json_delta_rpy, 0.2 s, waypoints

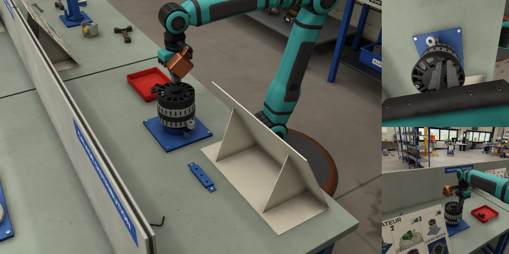R 474 32 188, -1 0 -100, -96 -28 0, 8. Base. Camera 765 1186 894, -23 -76 -61, -96 29 -1

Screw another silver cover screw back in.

{"arm": {"position": {"x": 0.2, "y": 0.2, "z": 0.1}, "rotation": {"roll": 0.0, "pitch": 0.0, "yaw": -33.0}, "grip": 0.00}}
